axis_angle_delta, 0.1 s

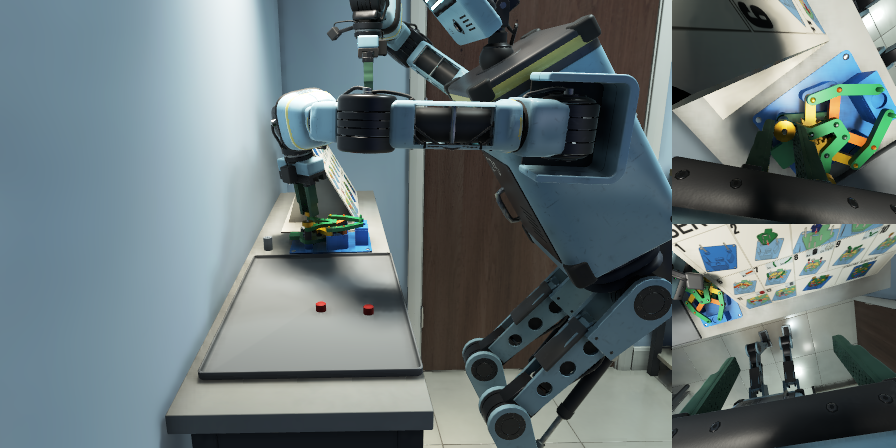R 398 -170 1146, 0 0 -100, 0 -100 0, 110. L 536 9 889, -13 -11 -99, -69 72 1, 23. Base. Camera 406 1185 1181, 6 -96 -27, -100 -5 -3

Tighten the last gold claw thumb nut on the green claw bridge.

right position: 0.0 0.0 0.0
left position: -0.1 0.0 0.0; rotation: -0.01 0.19 -0.98 0.6; gripper: 3.3
